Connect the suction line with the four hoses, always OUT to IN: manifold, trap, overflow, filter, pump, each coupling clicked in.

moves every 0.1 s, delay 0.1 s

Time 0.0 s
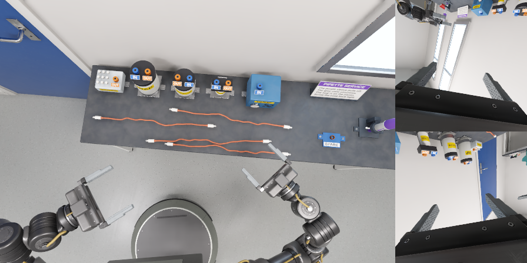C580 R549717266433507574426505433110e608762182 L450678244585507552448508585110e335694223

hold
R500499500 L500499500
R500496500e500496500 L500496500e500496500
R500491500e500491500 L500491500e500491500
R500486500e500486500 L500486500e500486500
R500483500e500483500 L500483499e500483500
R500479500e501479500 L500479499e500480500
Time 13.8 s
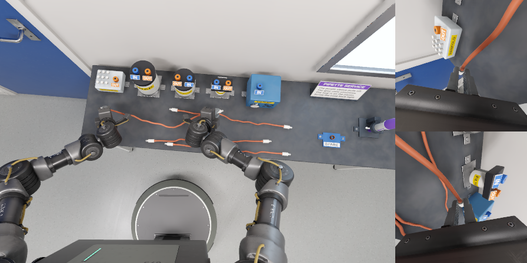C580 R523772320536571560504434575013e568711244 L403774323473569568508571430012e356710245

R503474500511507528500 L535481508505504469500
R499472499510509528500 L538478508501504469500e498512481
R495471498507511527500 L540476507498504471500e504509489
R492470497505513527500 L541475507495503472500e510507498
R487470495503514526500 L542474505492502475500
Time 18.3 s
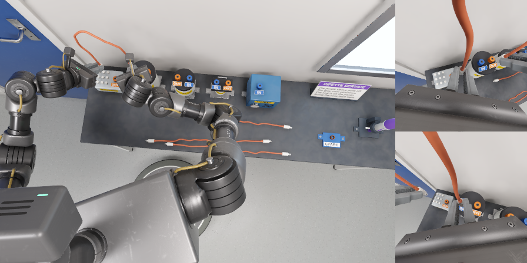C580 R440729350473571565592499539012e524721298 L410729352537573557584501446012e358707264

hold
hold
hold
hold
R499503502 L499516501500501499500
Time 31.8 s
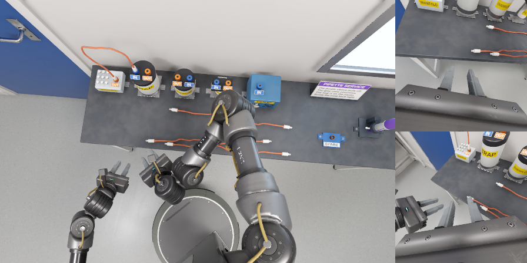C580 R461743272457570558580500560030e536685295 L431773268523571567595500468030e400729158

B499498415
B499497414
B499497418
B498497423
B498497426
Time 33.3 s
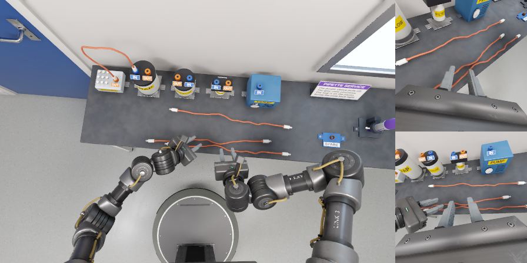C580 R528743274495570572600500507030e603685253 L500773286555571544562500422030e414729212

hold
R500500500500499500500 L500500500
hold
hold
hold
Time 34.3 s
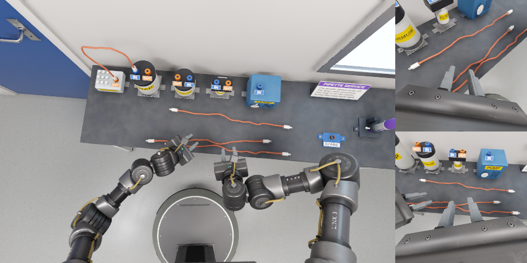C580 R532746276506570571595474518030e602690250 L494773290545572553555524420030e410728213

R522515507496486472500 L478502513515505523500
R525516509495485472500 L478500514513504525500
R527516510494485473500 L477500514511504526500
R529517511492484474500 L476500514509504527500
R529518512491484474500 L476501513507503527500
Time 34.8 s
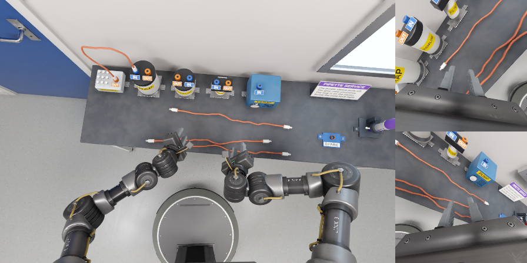C580 R544755280522570568565438544030e607696242 L483774297518573566529560426030e406722222

R531519513491484474500 L476501511504502528500
R532520513490483474500 L475501510501500529500
R533521514488484475500 L474501509497499529500
R533521513487485475500 L474501507494499529500
R534522513486487475500 L474503503491498529500
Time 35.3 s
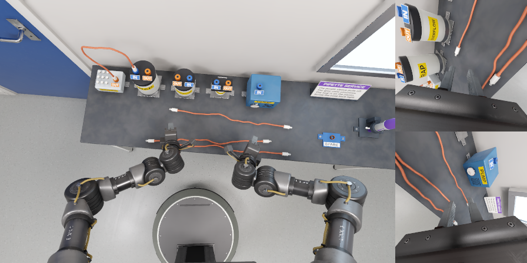C580 R561765287536570561517430570030e612703232 L470775302482573566494566425030e411715235

R531522512485488476500 L474505499488496528500
R527523511482491476500 L474507495484494526500
R525523509479495477500 L474508491481492524500
R520523505477500479500 L475511487478491520500
R515521501475503481500 L477512483477490517500
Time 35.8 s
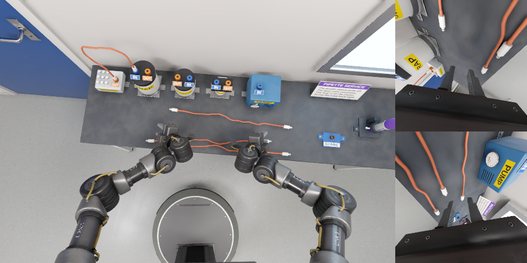C580 R575777292557570543484459590030e604713226 L456778300444572541479536409030e425716236

R507519497475506485500 L481514479477490512500
R501515495477509490500 L485513480480490508500
R497512494481509494500 L489512482484491505500
R495508495486508496500 L493509485489493503500
R496504496492505498500 L496505491494496501500
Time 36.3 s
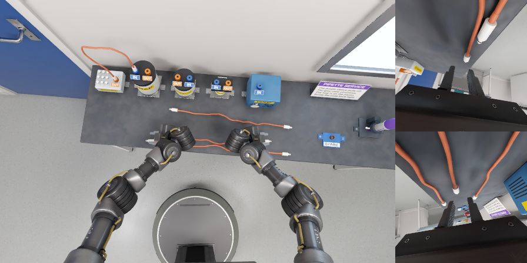C580 R577785290572569508492498600030e583720229 L449785290430571507492502400030e437718234

hold
hold
hold
hold
hold
hold
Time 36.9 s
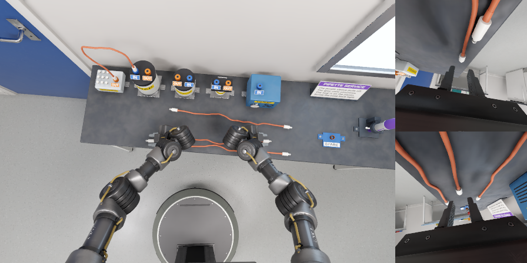C580 R576785289573569505494500600030e581720230 L448785289430571505493500400030e437718234

L500499501
hold
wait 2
R501503500 L500504500
R503506500 L500507501
R503509500 L500510501
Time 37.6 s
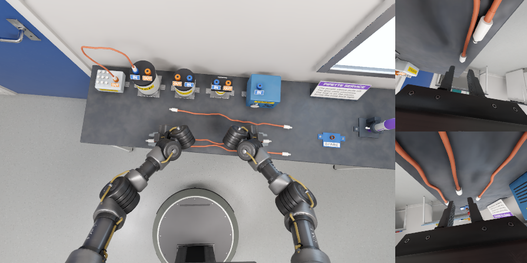C580 R577786289573568505494500600030e581720230 L449786290430571505493500400030e439718234

R503510500 L500511501
R502512500 L500513500500501500500
R502512500 L500513500
R501511500 L499512500
R502510500 L499510500
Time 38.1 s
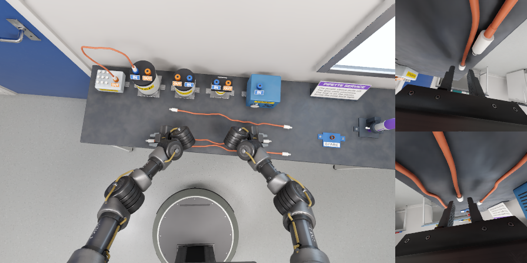C580 R578792289573568505494500600030e579720230 L448792290429571506492500400030e443717235

L500506500
R500502500
hold
hold
hold
hold
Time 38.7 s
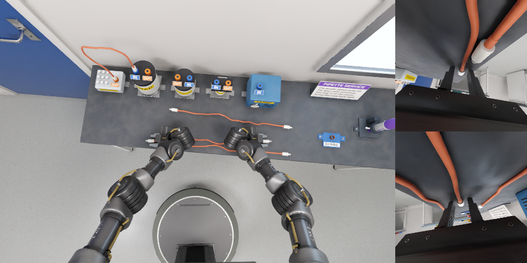C580 R578794289573569505494500600030e578720231 L448794290430571506492500400030e444716235

L500501499
hold
hold
hold
R500500500500500500470 L500500500500500500470
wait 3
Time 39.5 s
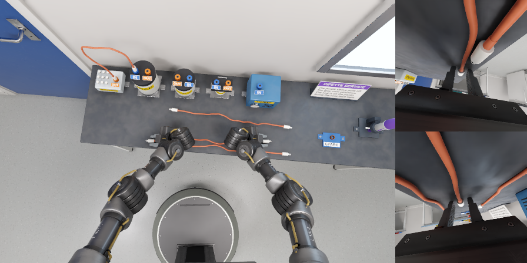C580 R578794289573569505494500600015e578720231 L448794290430571506492500400014e444716235

hold
hold
R499496500 L500496501
R498489500501500500500 L501489502501500500500
R497483501505498501500 L503482505504500499500
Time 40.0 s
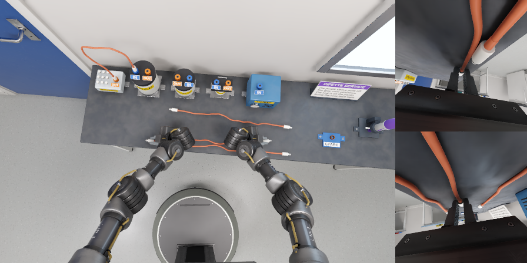C580 R578793289573569505494500600012e579720230 L448793290430571506492500400012e443717235

R497478502509495502500 L504478507509500499500
R497477503512493502500 L504477508512500499500
R496478504514491503500 L505478507514500498500
R496485503512493504500 L504484505512500497500
R498493502506496503500
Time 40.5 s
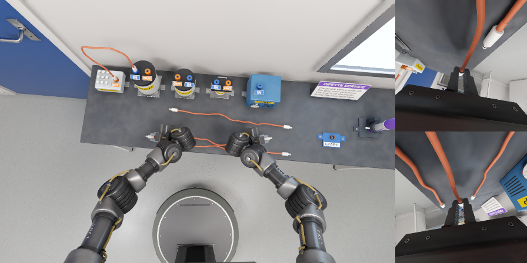C580 R576782291568569526483481597012e593718227 L451782294432571519492518402012e433718235

hold
hold
R500500500 L500500501
R500497502504500501500 L499499505504501499500
R500493507510501504500 L497497512511503497500
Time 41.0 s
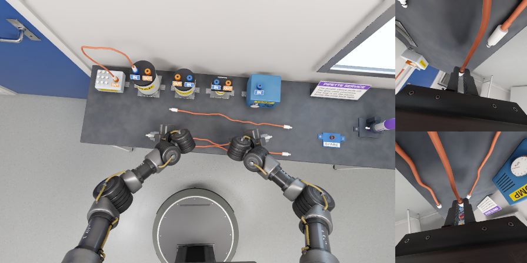C580 R576781291566569529482477596012e595717227 L451782294433571521492522403012e432718235

R498488514517502508500 L495495520517504493500
R496483520521502511500 L495492525522504489500
R493480524524502515500 L496487529525504485500
R491478526524502518500 L498483528525504482500
R488477527522501521500 L500478528523502479500
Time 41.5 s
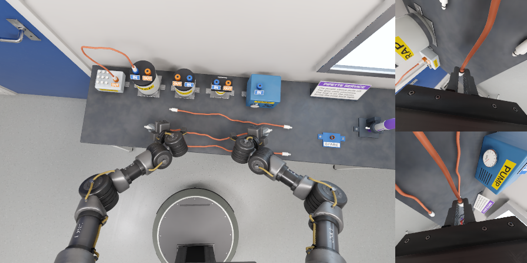C580 R574774300555566550492444582012e604708232 L449777306447569550494555417012e415713238

R484477528520500523500 L502475526520501476500
R479476529518500525500e511490502 L503470526517499473500
R475476529516500526500 L505468524515498471500
R470477529512501528500 L506465523512496471500
R466477530510500529500 L506464522510494471500
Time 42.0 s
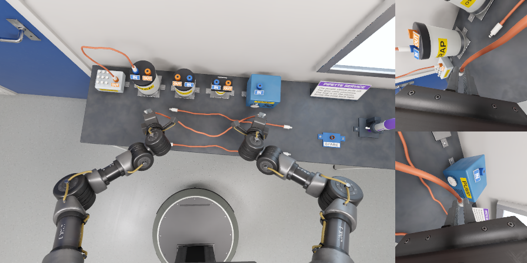C580 R564762315528565571523424560012e609705232 L451763319478567571526574438012e401712234

R462479530506500528500 L506463522507491471500
R458480530503501528500 L505464523504490471500
R452483530500502528500 L504466524502488472500
R447485530498503528500 L502469525501486473500
R443487529495504526500e448507518 L501473526499485475500
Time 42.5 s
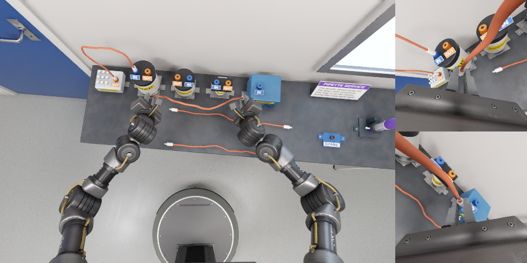C580 R542752331497566575560441554012e592715232 L454745331499566575570554453012e411720227

R440489528493504524500 L499479527498484476500
R438492526491505522500 L497485528497484478500
R438495523490506520500 L495492529497484480500
R439497521490507518500 L493497529497484482500
R444499519490507515500 L492503527497485485500
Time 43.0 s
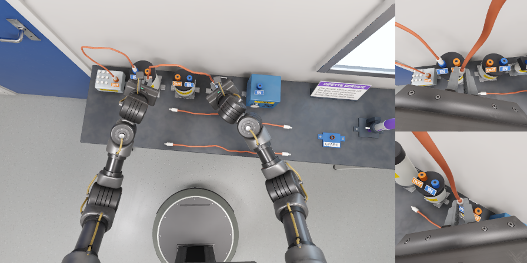C580 R508748346475571566583481552012e562712244 L452737347506569572596516477012e428718234

R452501515491507512500 L492505523497487488500
R462501512493506509500 L494506519498490491500
R477501507496504506500 L495504512498494495500
R490499503
L500500500
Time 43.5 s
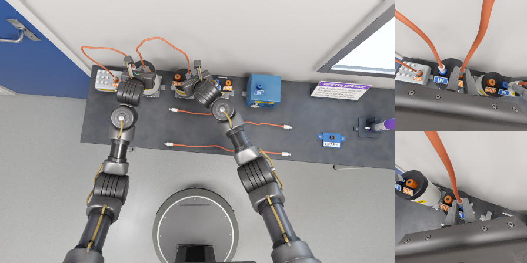C580 R491748351469573561589499546012e545703250 L449740355505572570600501492012e433712241

L501500499501500500500
hold
hold
hold
R500500500
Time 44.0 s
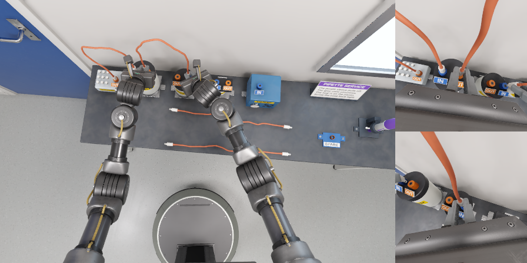C580 R492748351469573561589499546012e546703250 L449740355505571570600501492012e432712241

hold
hold
hold
hold
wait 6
R502503500 L501502501
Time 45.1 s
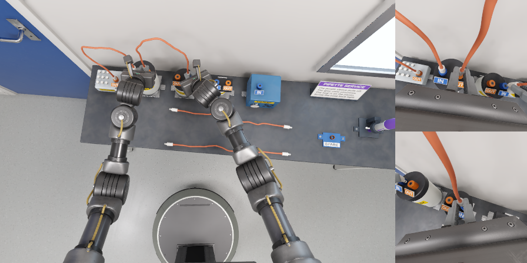C580 R492748351469573561589499546012e546703250 L449740355505571570600501492012e432712241

R503506500499500500500 L503504501500500499500
R503507499 L503505501
R501506500 L501506501
R501508500 L499508500
R500509500499500499500 L499509500499500500500
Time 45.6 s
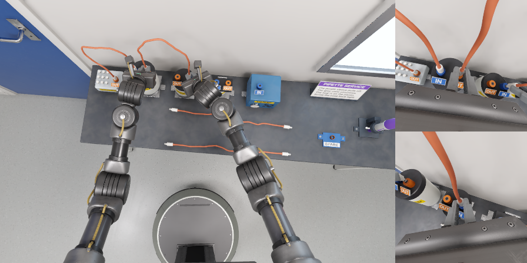C580 R493752351469574560589500546012e546702251 L450743356506571570600500492012e433712241

R500513500498500499500 L499513501498500500500
R500519500497500499500 L499519502496500500500
R501525502496500498500 L498525503495500500500
R502530502494500498500 L498530503494500501500
R502535503493500498500 L497535503493500501500
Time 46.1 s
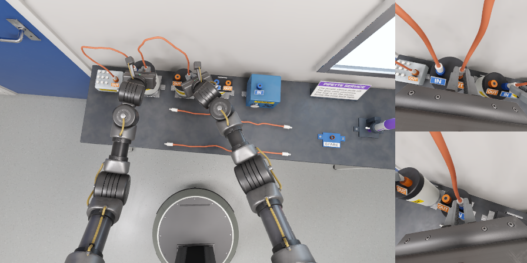C580 R492753352469573561589499546013e542698253 L450744356506571570600500491013e434710243

R503539502492501497500 L497539504492500501500
R503539502 L497540504
R503538501 L497536506492500500500
hold
R504530500 L497530505
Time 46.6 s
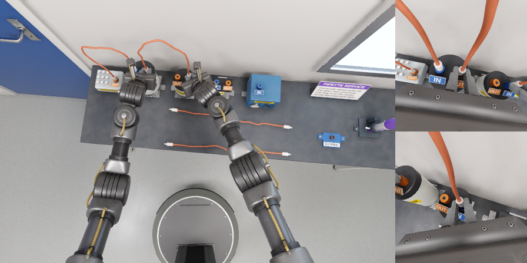C580 R492756352470574560589500545013e539692256 L450747355506572569600500491014e434709244

R503522500495500498500 L498521504495499501500
R503513498497500498500 L499512502497500501500
R502504497499500499500 L499503501499500500500
R501497496501500500500 L499496500501500500500
R501493496502500500500 L499492500502499500500
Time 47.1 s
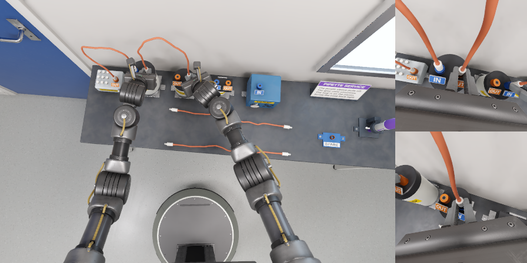C580 R492756352469574560589500546013e544701251 L450747355506572569600500491014e433713241

R501490496 L499489499503499500500
L499488499
R501489496501500501500
hold
hold
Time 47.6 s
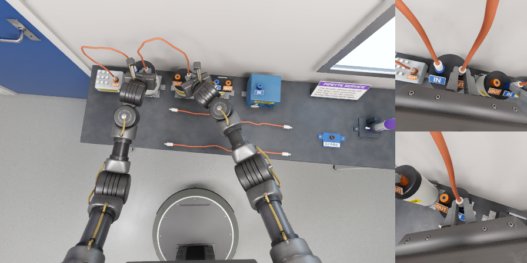C580 R492756352469574560589500546013e545702250 L450747355506572569600500491014e433713240

R501495496500500500500 L499493500502500501500
R502501497499500499500 L499499500500500501500
R502508497498500499500 L499507501499500500500
R503515498496500498500 L498514502497499500500
R503522499494501498500 L498521503496499501500
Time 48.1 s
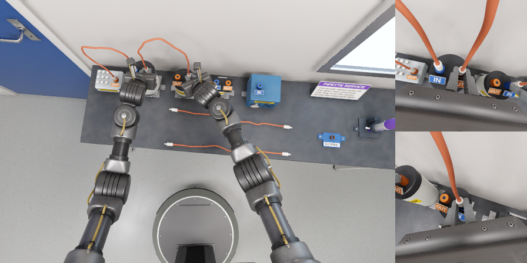C580 R492756352469574560589499546013e542698253 L450747355506572569600500491014e434711242

R504528499493501497500 L497527503495500501500
R504531499493500497500 L497530504494500500500
R504533499493500497500 L497532504493500500500
L497533504
hold
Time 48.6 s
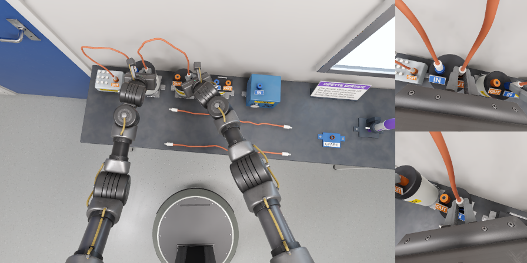C580 R492756352469574560589500546013e539692256 L450747355506572569600500491014e434709244

hold
hold
R505526501495501497500 L498527503495500501500
R504520499497500498500e513514495 L499520502497500501500
R502511498498500499500e516516493 L499512501498500500500
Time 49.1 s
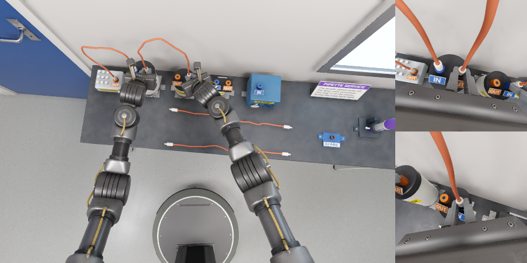C580 R492756352469573560589500546013e543697254 L450747355506572570600500491014e434711242

R501504497500500499500e512511494 L499504500500500500500
R501501497500500499500 L499499500501500500500
R501500497 L499496499
hold
hold
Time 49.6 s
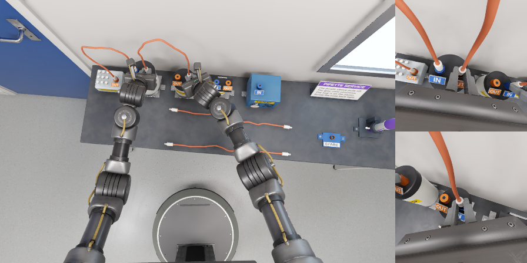C580 R492756352469573561589500546013e546701252 L450747355506572570600500491014e433713240

R501500497500500499510 L500496499502500500500
R501500496500500499508
hold
R501500498
R500498500500500501500
